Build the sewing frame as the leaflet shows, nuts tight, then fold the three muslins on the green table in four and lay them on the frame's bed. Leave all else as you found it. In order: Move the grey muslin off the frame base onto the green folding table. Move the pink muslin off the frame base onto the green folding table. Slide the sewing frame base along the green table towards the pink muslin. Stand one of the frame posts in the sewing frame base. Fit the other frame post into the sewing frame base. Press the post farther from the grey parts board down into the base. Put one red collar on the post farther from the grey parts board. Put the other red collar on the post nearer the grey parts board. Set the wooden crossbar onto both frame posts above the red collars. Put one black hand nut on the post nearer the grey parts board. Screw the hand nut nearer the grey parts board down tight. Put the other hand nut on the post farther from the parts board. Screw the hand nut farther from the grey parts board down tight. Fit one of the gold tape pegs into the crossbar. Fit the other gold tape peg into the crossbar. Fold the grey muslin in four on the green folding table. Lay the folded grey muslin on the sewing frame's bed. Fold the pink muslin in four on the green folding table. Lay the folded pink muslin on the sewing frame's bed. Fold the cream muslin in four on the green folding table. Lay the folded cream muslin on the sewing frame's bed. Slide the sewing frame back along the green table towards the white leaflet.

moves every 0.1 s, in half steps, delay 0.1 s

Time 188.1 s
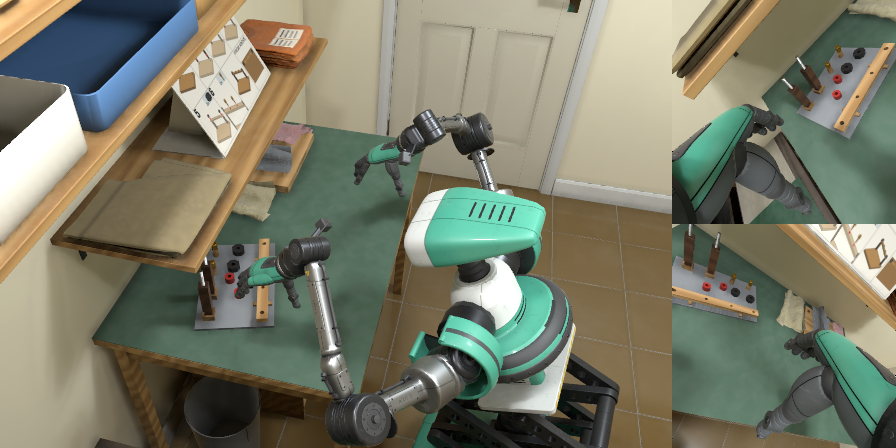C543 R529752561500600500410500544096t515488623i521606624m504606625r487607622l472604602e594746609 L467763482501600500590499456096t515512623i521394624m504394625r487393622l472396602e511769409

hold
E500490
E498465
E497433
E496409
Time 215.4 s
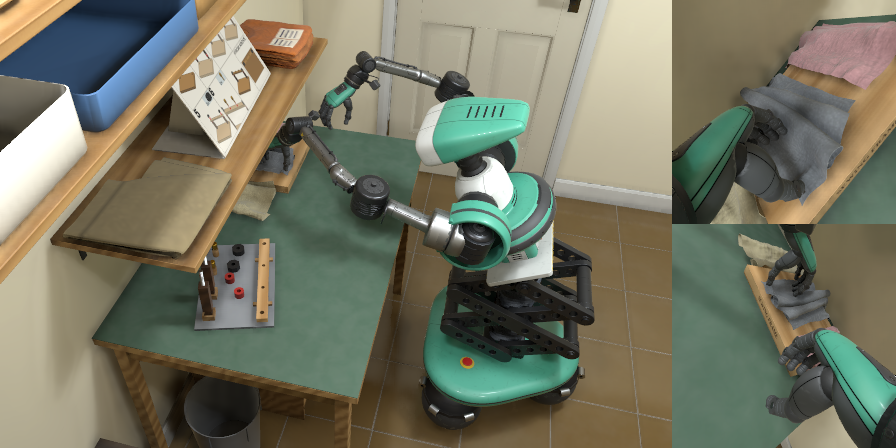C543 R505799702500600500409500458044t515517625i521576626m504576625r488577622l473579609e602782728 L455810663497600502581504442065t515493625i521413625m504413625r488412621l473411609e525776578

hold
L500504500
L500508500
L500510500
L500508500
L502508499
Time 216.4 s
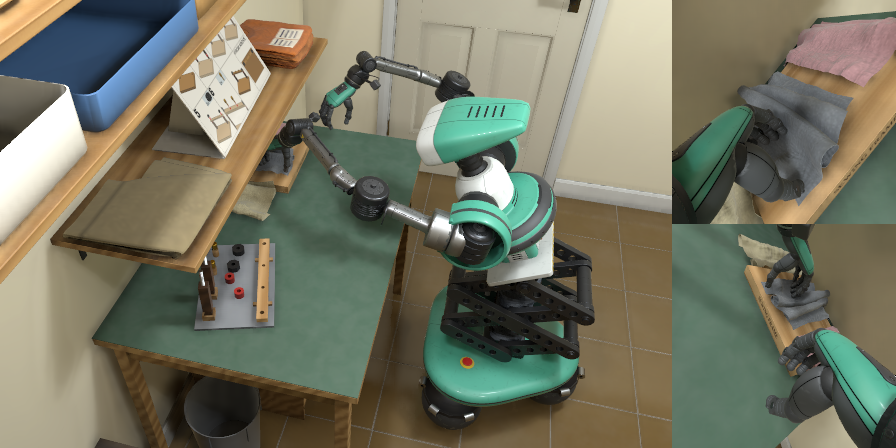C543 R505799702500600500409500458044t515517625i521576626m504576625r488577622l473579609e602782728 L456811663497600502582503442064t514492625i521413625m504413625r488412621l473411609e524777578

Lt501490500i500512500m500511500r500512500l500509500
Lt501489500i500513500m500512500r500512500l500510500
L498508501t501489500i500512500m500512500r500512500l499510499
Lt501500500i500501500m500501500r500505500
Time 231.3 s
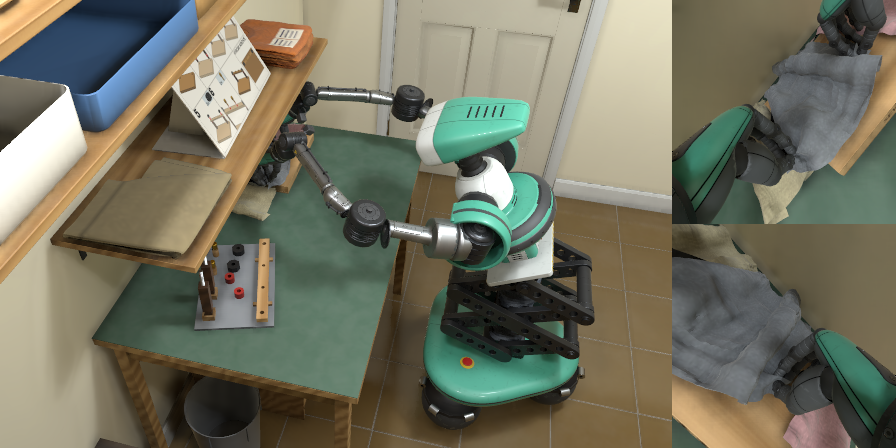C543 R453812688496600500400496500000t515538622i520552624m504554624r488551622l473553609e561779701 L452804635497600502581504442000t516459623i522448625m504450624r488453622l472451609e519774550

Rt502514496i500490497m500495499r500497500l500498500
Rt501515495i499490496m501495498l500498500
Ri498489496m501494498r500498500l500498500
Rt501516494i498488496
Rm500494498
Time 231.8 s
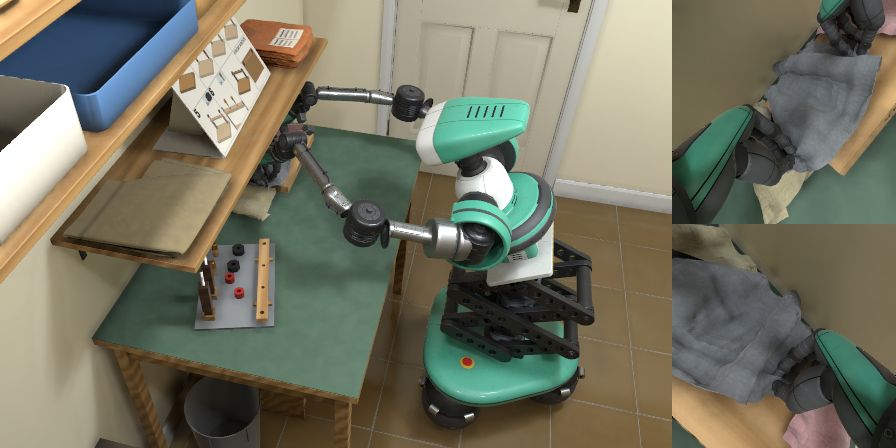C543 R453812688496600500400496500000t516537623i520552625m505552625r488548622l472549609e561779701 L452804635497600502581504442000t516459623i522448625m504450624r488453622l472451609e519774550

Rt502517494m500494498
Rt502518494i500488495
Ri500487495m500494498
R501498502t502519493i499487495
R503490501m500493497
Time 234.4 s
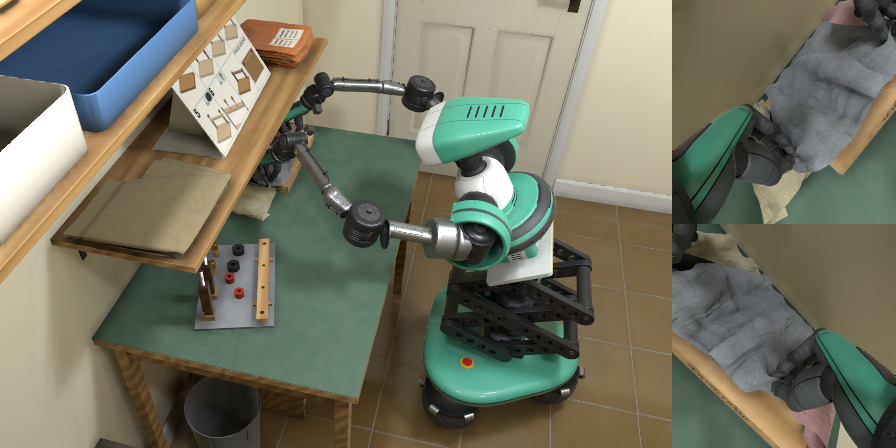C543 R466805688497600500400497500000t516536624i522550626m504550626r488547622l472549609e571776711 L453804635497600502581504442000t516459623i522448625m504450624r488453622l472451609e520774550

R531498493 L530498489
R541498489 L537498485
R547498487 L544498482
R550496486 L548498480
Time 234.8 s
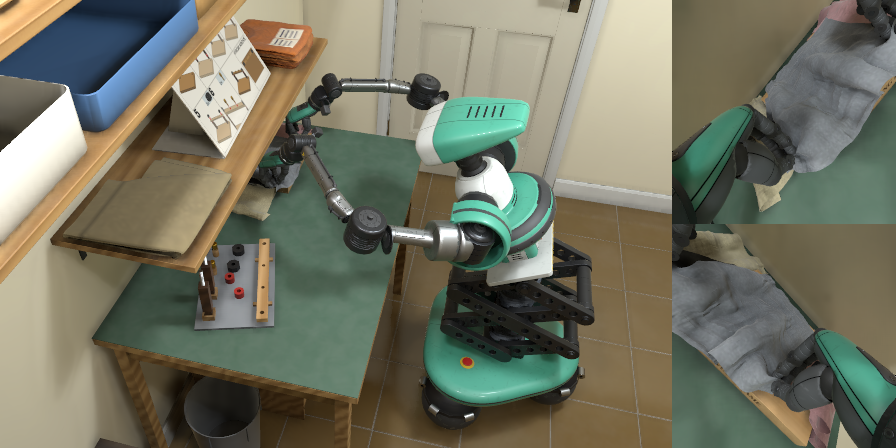C543 R473805686497600500400497501000t516536624i522550626m504550626r488547622l472549609e575777714 L459804632496600502581504442000t516459623i522448625m504450624r488453622l472451609e520774544

R550496486 L550498480e508494459
R550496486e535496521 L548498480e510490462
R550498486e535496519 L548498480
R550496486e534496518 L548496480
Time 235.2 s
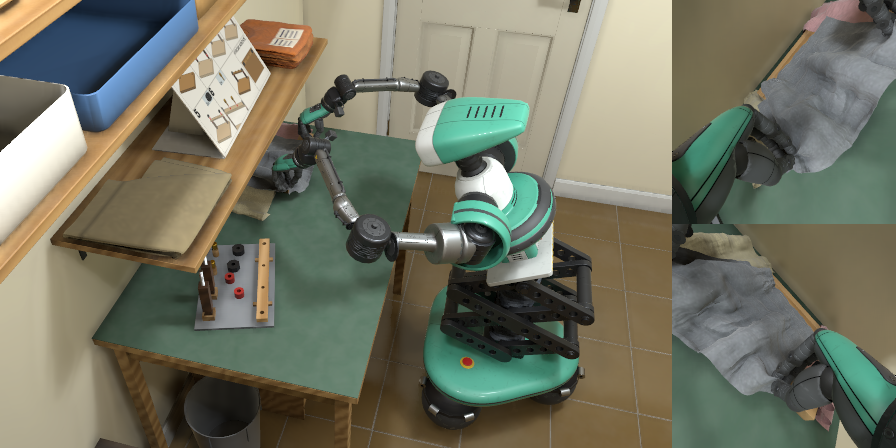C543 R483804684496600500400496501000t516536624i522550626m504550626r488547622l472549609e582777719 L469804628496600502582504442000t516459623i522448625m504450624r488453622l472451609e521773535

R550494486 L548496479
R552490485 L548492479
R552488485 L549488478
R552482485 L549480478
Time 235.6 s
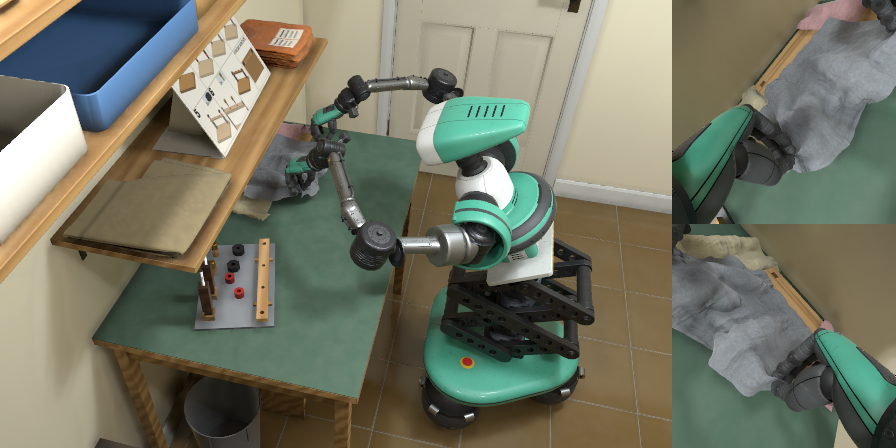C543 R493803681496600500400496501000t516536624i522550626m504550626r488547622l472549609e590776723 L479803624496600502582504442000t516459623i522448625m504450624r488453622l472451609e524772528

R552478485 L547476477
R548474485 L541472479
R540472488 L536472483
R531470491 L529470487
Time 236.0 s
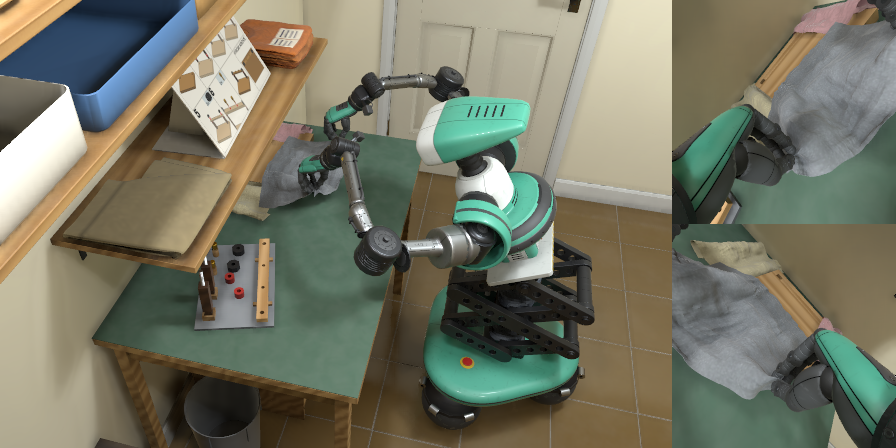C543 R504798678496600500400496501000t516536624i522550626m504550626r488547622l472549609e595776725 L488798619496600502582504442000t516459623i522448625m504450624r488453622l472451609e526771522

R525468493 L524470491
R523466494 L523466492
R521462494e508482497 L520462491e509480497
R521460494 L518458491
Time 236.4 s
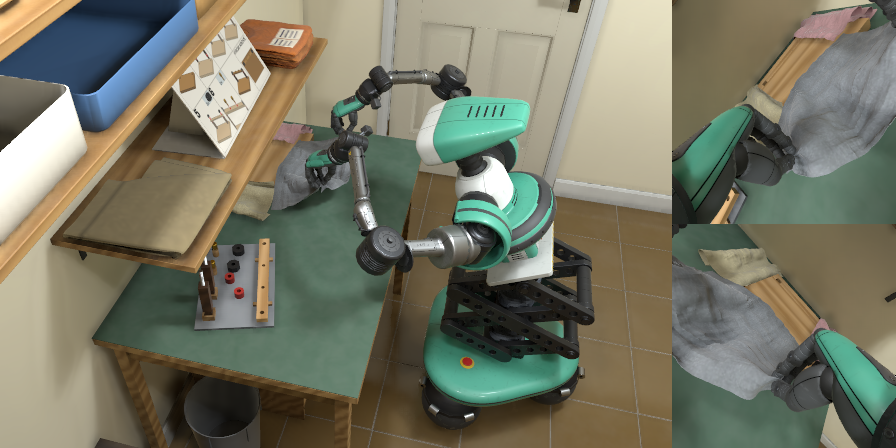C543 R509792676497600500400497501000t516536624i522550626m504550626r488547622l472549609e597775726 L493791617496600502581504442000t516459623i522448625m504450624r488453622l472451609e528769520

R519456495 L519456493
R517452494 L517454494
R515450495 L515450495
R514446497 L512446493
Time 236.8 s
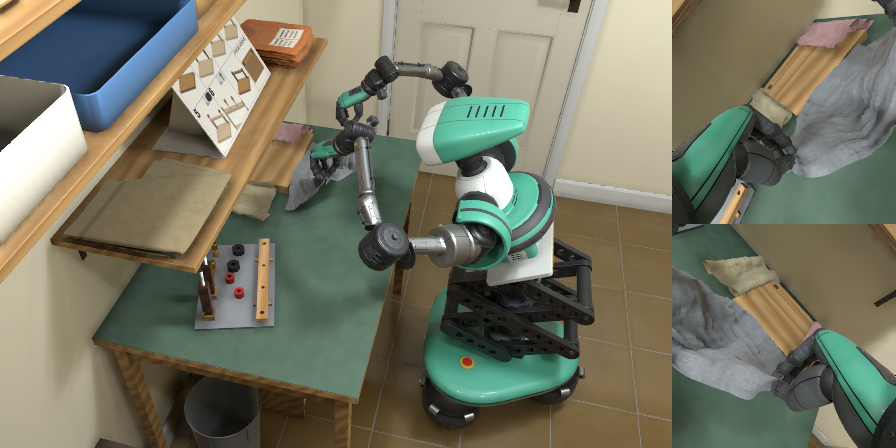C543 R513783675497600500400497501000t516536624i522550626m504550626r488547622l472549609e598771725 L496782616497600502581504442000t516459623i522448625m504450624r488453622l472451609e529765520

R514444497 L513442495
R511440496 L511442496e508474510
R508442497e493472486 L508442497e508472510
R506446498 L504448499e507476512
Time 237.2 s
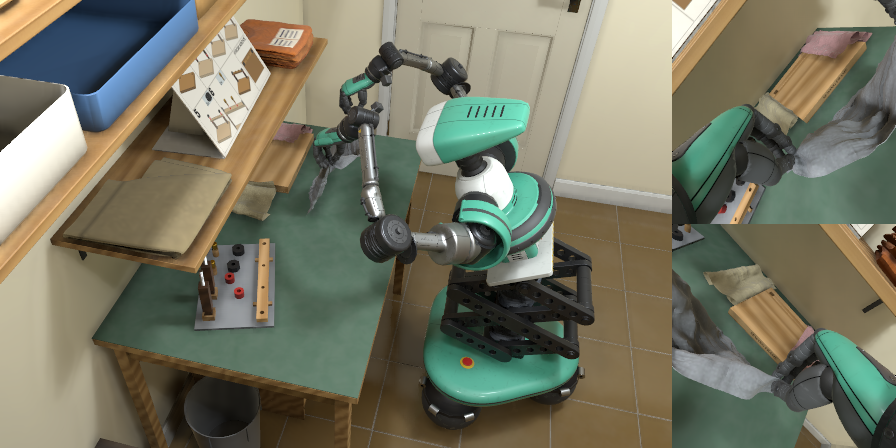C543 R515771674497600500400497501000t516536624i522550626m504550626r488547622l472549609e597767723 L499771615497600502581504442000t516459623i522448625m504450624r488453622l472451609e531760522

R504454499 L504454499e505480513
R502466499 L502466499
R500476500 L502474499
R500486500 L500486500
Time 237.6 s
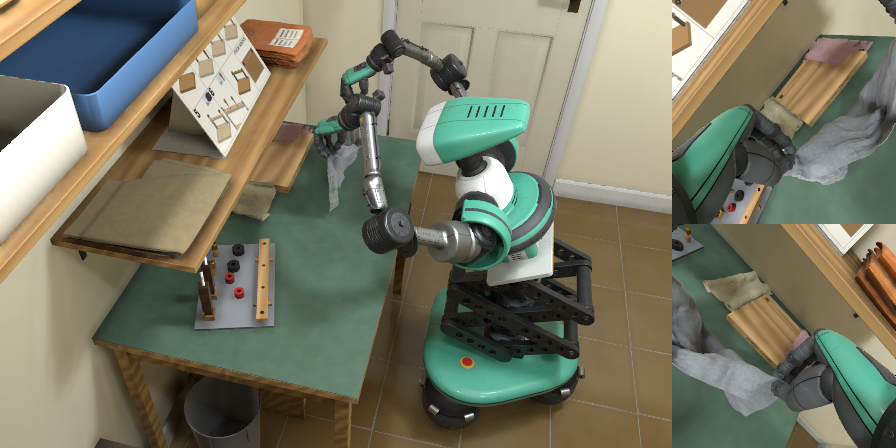C543 R516763674497600500400497501000t516536624i522550626m504550626r488547622l472549609e595762721 L499762614497600502581504442000t516459623i522448625m504450624r488453622l472451609e532756524

hold
R502498499
hold
hold
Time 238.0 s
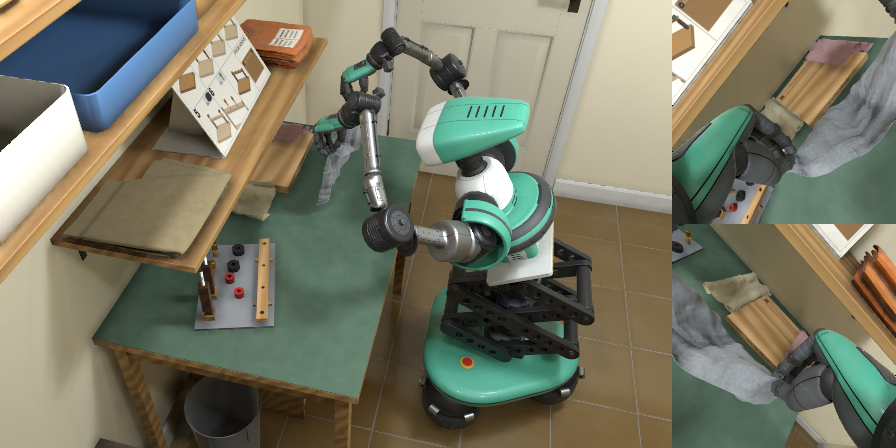C543 R515761674497600500400497501000t516536624i522550626m504550626r488547622l472549609e594762720 L499761614497600502581503442000t516459623i522448625m504450624r488453622l472451609e532755525

hold
hold
hold
hold
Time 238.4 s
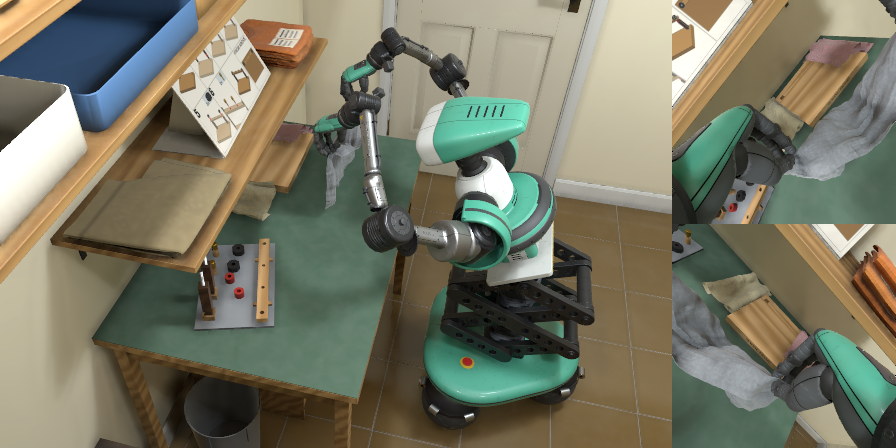C543 R516761674497600500400497501000t516536624i522550626m504550626r488547622l472549609e595762720 L499761614497600502581504442000t516459623i522448625m504450624r488453622l472451609e532755525

hold
hold
hold
hold
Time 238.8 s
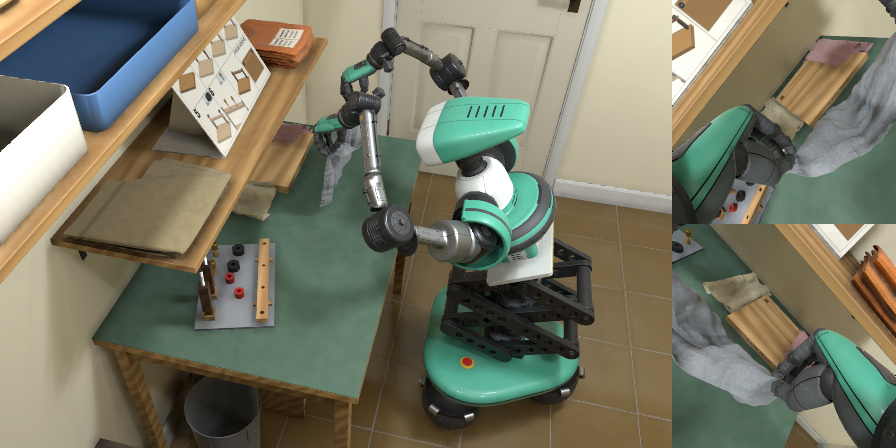C543 R516761674497600500400497501000t516536624i522550626m504550626r488547622l472549609e595762720 L499761614497600502581504442000t516459623i522448625m504450624r488453622l472451609e532755525

hold
hold
hold
hold
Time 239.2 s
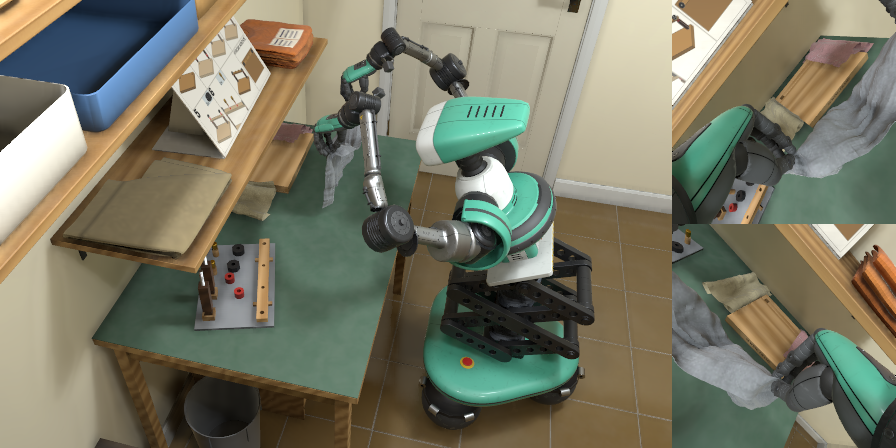C543 R516761674497600500400497501000t516536624i522550626m504550626r488547622l472549609e595762720 L499761614497600502581504442000t516459623i522448625m504450624r488453622l472451609e532755525

hold
hold
hold
hold
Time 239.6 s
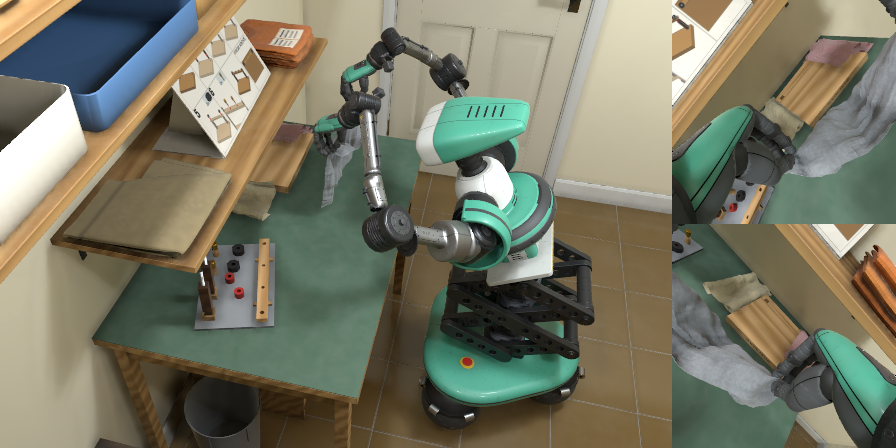C543 R516761674497600500400497501000t516536624i522550626m504550626r488547622l472549609e595762720 L499761614497600502581504442000t516459623i522448625m504450624r488453622l472451609e532755525

hold
R500490500501498504500 L500490500503500501500
R499478503500498506500 L497478499504500505500
R497466503499498509500 L497466497507500508500
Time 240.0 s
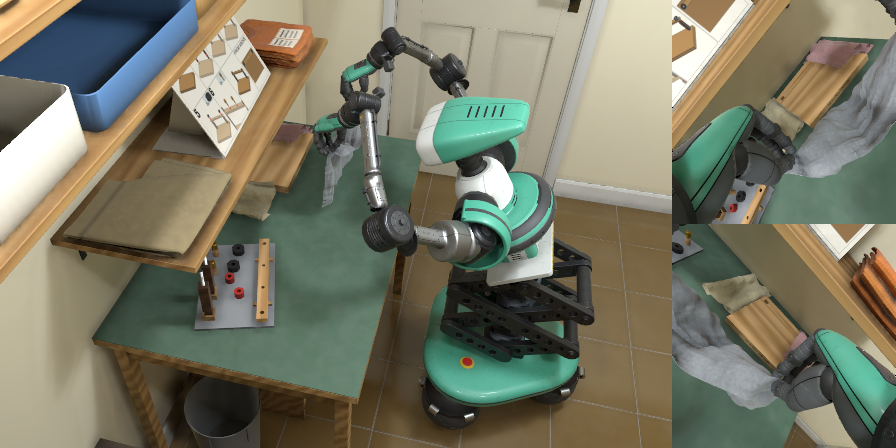C543 R515760674495600500400495500000t516536624i522550626m504550626r488547622l472549609e595762720 L499760615496600503581505442000t516459623i522448625m504450624r488453622l472451609e532755525

R497460503500496511500 L495460498508502510500
R495456504500496513500e492500496 L495456498508502510500
R495454504500496513500e490502495 L495456498506502511500e496500508
R495456504498496513500 L493456498506500511500
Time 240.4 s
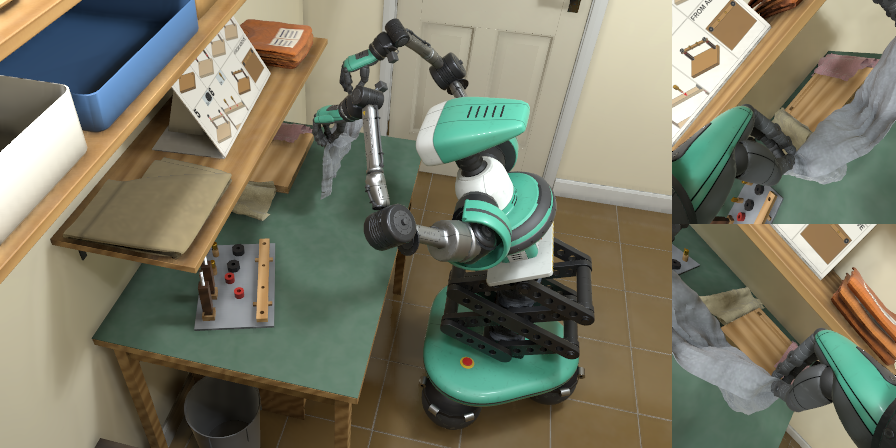C543 R514752675487599500401487498000t516536624i522550626m504550626r488547622l472549609e594761720 L498752614490599508580513442000t516459623i522448625m504450624r488453622l472451609e533754525

R497456503498496513500 L493456498508500510500
R497456503498496513500 L495454498509502512500
R497454503501496515500 L495456498509502512500
R495456504501496515500 L495458498508502510500e498498507
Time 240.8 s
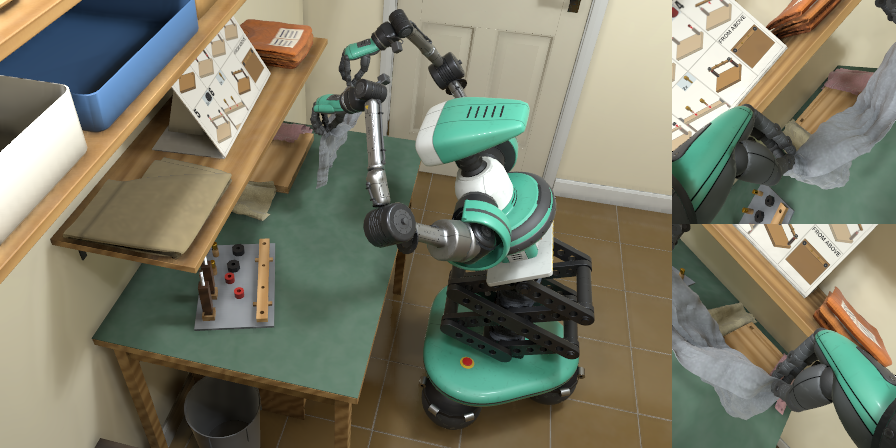C543 R513743676478598498403478495000t516536624i522550626m504550626r488547622l472549609e593760719 L496743614482597513578522442000t516459623i522448625m504450624r488453622l472451609e533753526

R495458504500496513500e487498494 L495458498508502510500e493502511
R497464503500498511500 L495464498505502509500
R497474503498498507500 L496472499505500507500
R499486503499498504500
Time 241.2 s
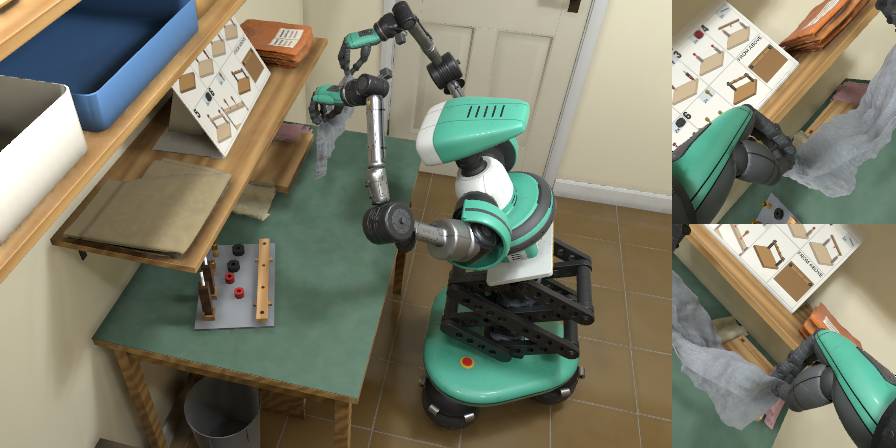C543 R511735677470596498405470493000t516537624i522550626m504550626r488547622l472549609e591759717 L494735614476595518576530442000t516459623i522448625m504450624r488453622l472451609e532753527

R500494500 L500494500
hold
hold
hold
hold
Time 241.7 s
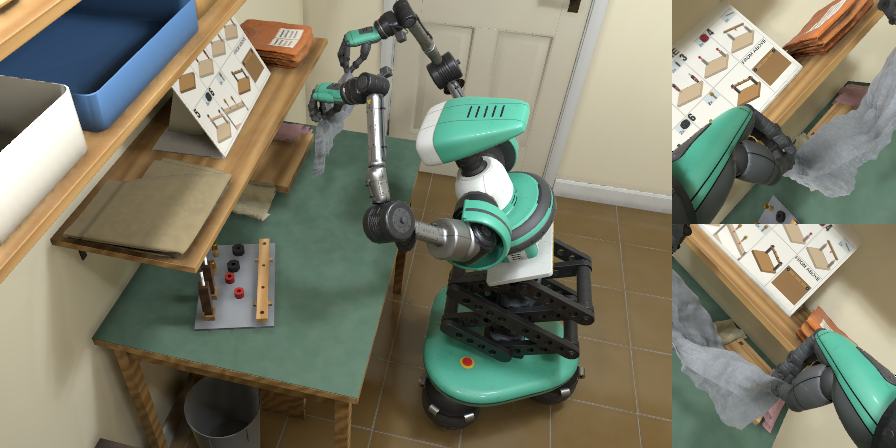C543 R511734677469595497405469492000t516537624i522550626m504550626r488547622l472549609e591759717 L494734614475595519576531443000t516459623i522449625m504450624r488453622l472451609e532753527

hold
hold
hold
hold
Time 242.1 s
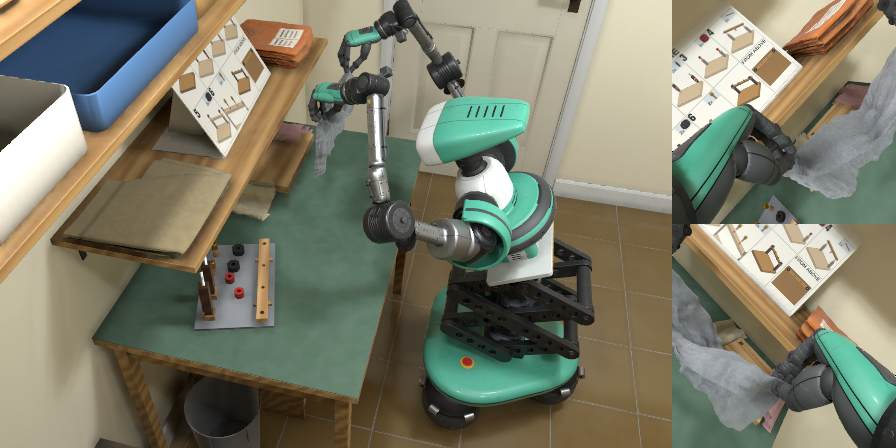C543 R511734677469595497405469492000t516537624i522550626m504550626r488547622l472549609e591759717 L494734614475595519576531443000t516459623i522449625m504450624r488453622l472451609e532753527

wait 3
B500501500
B498506500
B496513500
B493522500
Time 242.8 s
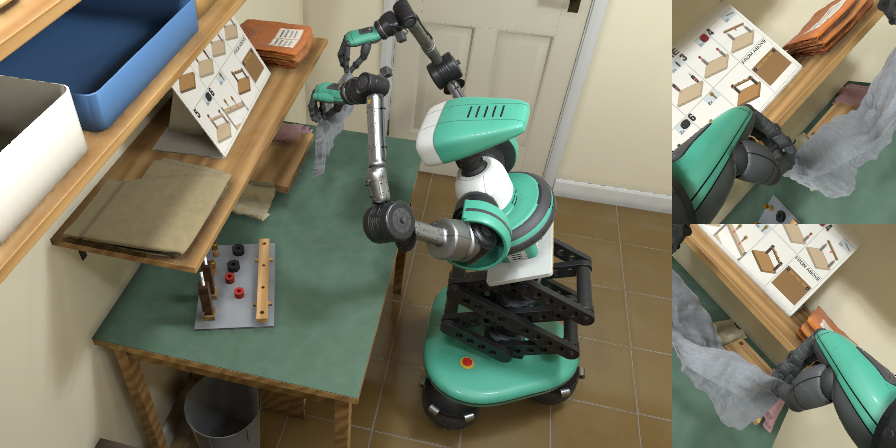C543 R511734677469595497405469492000t516537624i522550626m504550626r488547622l472549609e591759716 L494734614475595519576531443000t516459623i522449625m504450624r488453622l472451609e532753527

B491531500
B488540500
B487546500
B485551500
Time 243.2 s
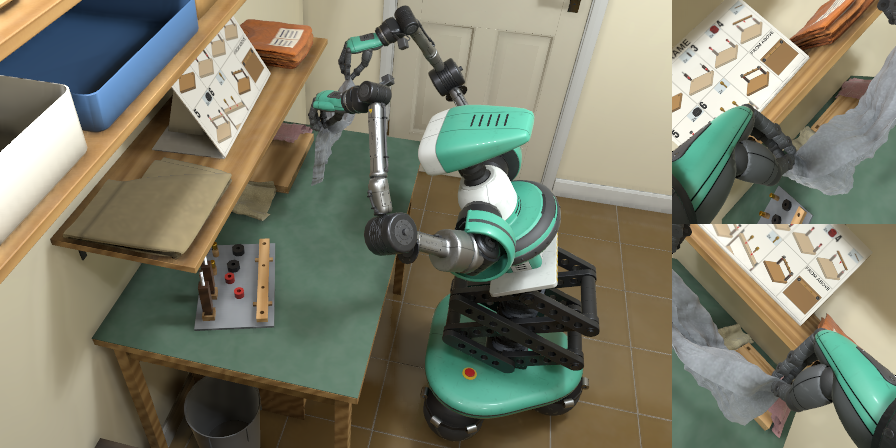C543 R512734664469595497405469492000t516537624i522550626m504550626r488547622l472549609e592759704 L494734601475595518576531443000t516459623i522449625m504450624r488453622l472451609e533753514

B483556500
B482560500
L503498497 B482563500
B481564501
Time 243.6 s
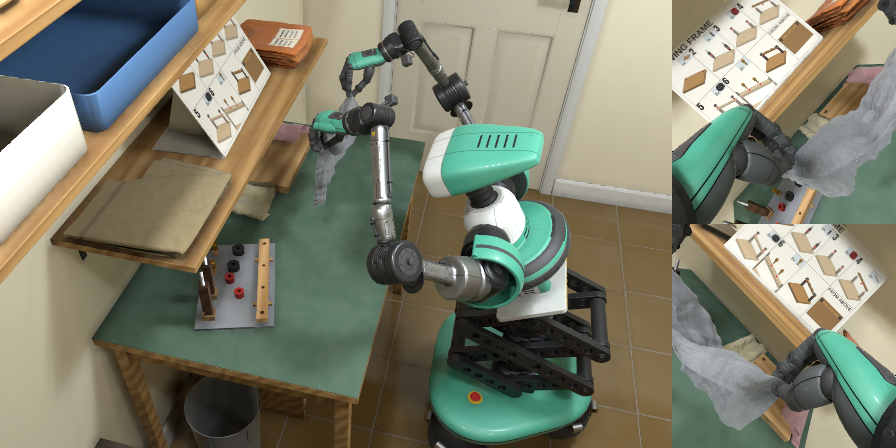C543 R512734640469595497405469492000t516537624i522550626m504550626r488547622l472549609e592759680 L495734577475595519576531443000t516459623i522449625m504450624r488453622l472451609e534753491

B481564501
B481562500
B482560500
B483556500
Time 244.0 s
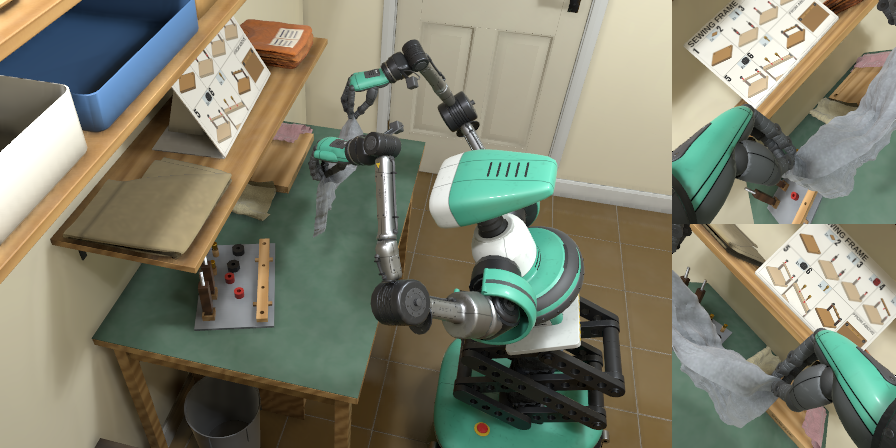C543 R513734612469595498405469492000t516537624i522550626m504550626r488547622l472549609e593759653 L496734549475595519576531443000t516459623i522449625m504450624r488453622l472451609e534753463

B485551500
B487545500
B489538500
B491530500
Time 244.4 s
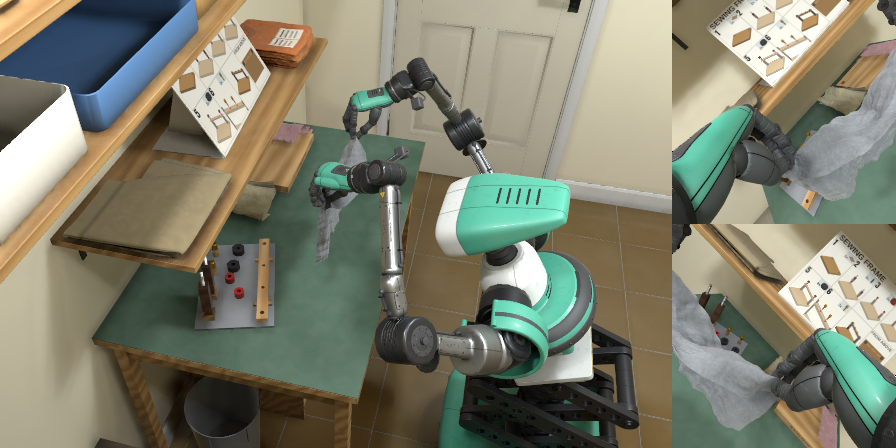C543 R514734589469595498405469492000t516537624i522550626m504550626r488547622l472549609e593759630 L497734526475595519576531443000t516459623i522449625m504450624r488453622l472451609e535753440

B494522500
B496513500
hold
hold
